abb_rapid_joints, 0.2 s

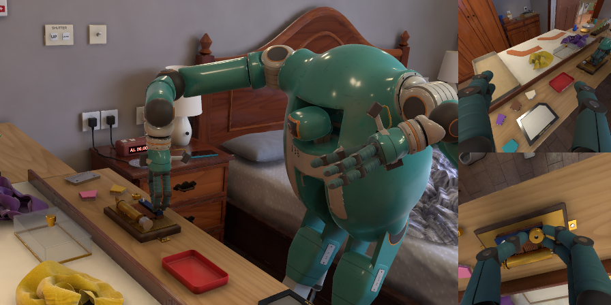R joints 74 55 -59 100 -103 89 163, 487 -187 64, 1 1 -100, 25 97 1, 22, tips 0 -20 145, 12 20 146, -12 19 147. L joints 12 58 34 134 -97 66 -102, 445 309 306, 76 -50 -41, -61 -78 -17, 126, tips 0 75 145, 12 -74 147, -12 -74 147. Torso joints 454. Base. Camera 1176 919 630, -61 -73 -31, -78 62 7
T_ROB_R: MoveAbsJ [74.3,55.4,-59.2,100.1,-103.1,89.2,162.9], vmax, fine, tool0;
T_ROB_R: g_MoveTo 22.4;
T_ROB_R: Set_thumb [0.0,-19.8,145.3];
T_ROB_R: Set_index [11.5,20.3,146.2];
T_ROB_R: Set_middle [-11.5,19.1,146.8];
T_ROB_L: MoveAbsJ [11.7,57.7,34.3,133.5,-97.2,66.4,-101.7], vmax, fine, tool0;
T_ROB_L: g_MoveTo 126.1;
T_ROB_L: Set_thumb [0.0,75.2,145.4];
T_ROB_L: Set_index [11.5,-74.1,146.5];
T_ROB_L: Set_middle [-11.5,-74.1,146.5];
Set_torso [454.2];
Set_base [0.0,0.0,0.0];

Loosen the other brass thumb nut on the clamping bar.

T_ROB_R: MoveAbsJ [74.1,55.3,-58.8,99.8,-102.8,89.2,165.0], vmax, fine, tool0;
T_ROB_R: g_MoveTo 14.1;
T_ROB_R: Set_thumb [0.0,-14.8,145.3];
T_ROB_R: Set_index [11.5,16.2,146.2];
T_ROB_R: Set_middle [-11.5,14.1,146.8];
